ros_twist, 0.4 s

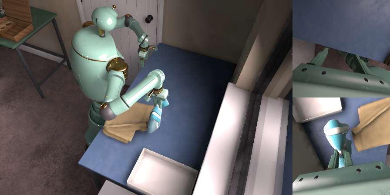R 174 -524 308, 6 -8 -100, -59 80 -10, 15. L 367 -18 150, 0 -1 -100, -76 -65 0, 81. Base. Camera -273 -1181 1338, 31 55 -77, 87 -49 0

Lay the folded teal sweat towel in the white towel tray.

right_twist: {linear: {x: 0.000, y: 0.000, z: 0.000}, angular: {x: 0.00, y: 0.00, z: 0.00}}
right_gripper: {position: 0.012}
left_twist: {linear: {x: 0.000, y: 0.000, z: 0.000}, angular: {x: 0.00, y: 0.00, z: 0.00}}
left_gripper: {position: 0.081}
cmd_vel: {linear: {x: -0.037, y: -0.026}, angular: {z: 0.000}}
